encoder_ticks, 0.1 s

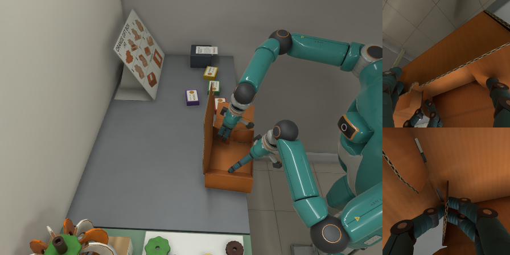R joints 102 44 -86 89 79 -80 -1, 559 -110 52, 24 -15 -96, 36 93 -6, 0, tips 0 -8 144, 12 7 147, -12 4 145. L joints 66 39 -43 116 -127 90 117, 485 35 68, 38 -29 -88, 71 71 7, 126, tips 0 70 147, 12 -74 147, -12 -73 147. Torso joints 461. Base. Camera 639 808 920, 4 -74 -67, -100 -5 0
3206,2544,1066,3059,2948,1132,2041,0,0,-8,144,12,7,147,-12,4,145,2797,2493,1562,3370,600,3076,3385,126,0,70,147,12,-74,147,-12,-73,147,461,0,0,2048

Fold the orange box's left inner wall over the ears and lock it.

3205,2540,1067,3053,2955,1134,2033,0,0,21,125,12,-21,130,-12,-12,137,2809,2517,1563,3345,681,3073,3269,112,0,61,145,12,-62,146,-12,-72,146,460,0,0,2048
